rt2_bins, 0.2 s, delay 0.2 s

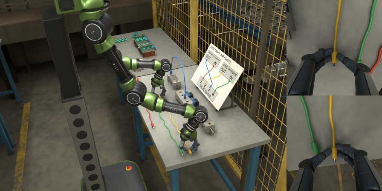R 433 -440 877, 5 0 -100, 100 -3 5, 11, tips 0 -15 145, 12 12 147, -12 14 146. L 450 139 876, 7 0 -100, -100 3 -7, 8, tips 0 13 143, 12 -11 146, -12 -12 146. Base. Camera -26 -1524 2003, 18 82 -54, 96 -26 -9

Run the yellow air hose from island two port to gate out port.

0 131 130 135 131 125 125 255 128 131 125 128 125 126 128 125 126 129 128 135 123 118 133 255 128 128 128 128 128 128 128 128 128 128 128 128
